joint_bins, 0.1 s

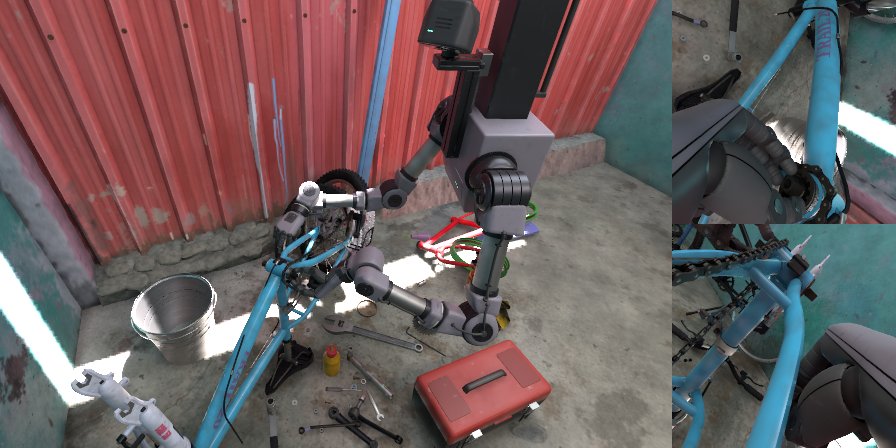R joints 25 -5 67 -128 63 103, 595 15 446, 26 34 -90, 39 82 42, 0, tips 14 39 124, 21 49 125, 5 49 124, -11 41 60, -27 38 55. L joints -1 24 119 -156 59 -27, 537 215 542, 89 -46 -1, -18 -37 91, 20, tips 15 -30 124, 22 -65 126, 5 -64 125, -11 -40 66, -27 -38 60. Torso joints 102. Base. Camera 444 940 1335, -2 -77 -64, -100 1 1

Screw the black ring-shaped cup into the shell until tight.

127 128 129 128 128 128 1 128 128 128 128 128 128 128 128 128 128 128 128 128 128 128 124 133 131 129 127 132 70 128 129 128 128 128 127 128 128 128 128 128 128 128 128 128 128 128 128 128
